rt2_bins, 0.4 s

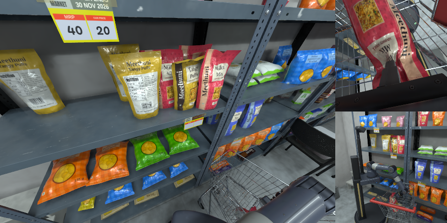R 287 -324 711, -46 58 -68, -79 -61 1, 0. Base. Head 13 38. Camera 25 172 1616, 77 18 -61, 23 -97 0

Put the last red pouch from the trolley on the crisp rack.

0 126 130 126 128 127 128 157 128 128 128 128 128
